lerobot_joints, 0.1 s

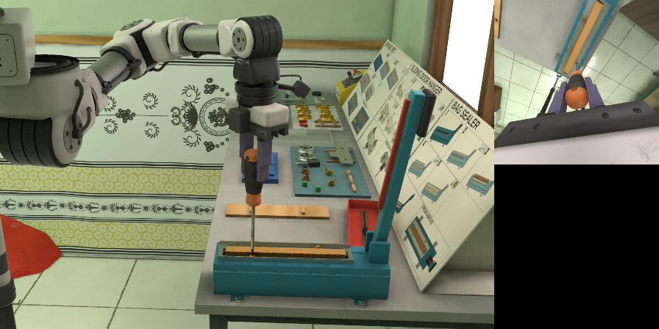R joints -63 100 70 131 70 98 -94, 577 -22 1056, 0 1 -100, 40 -92 0, 32. Torso joints 663. Base. Camera 311 -921 1423, 25 90 -36, 96 -27 1
{"j1.pos": -63.5, "j2.pos": 100.2, "j3.pos": 70.5, "j4.pos": 130.8, "j5.pos": 69.7, "j6.pos": 97.9, "j7.pos": -93.8, "grip.pos": 29, "t1.pos": 663.2, "forward.pos": 0.0, "left.pos": 0.0, "turn_left.pos": 0.0}

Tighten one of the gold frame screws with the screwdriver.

{"j1.pos": -63.0, "j2.pos": 99.1, "j3.pos": 70.6, "j4.pos": 130.8, "j5.pos": 70.0, "j6.pos": 98.3, "j7.pos": -62.6, "grip.pos": 20, "t1.pos": 662.9, "forward.pos": 0.0, "left.pos": 0.0, "turn_left.pos": 0.0}
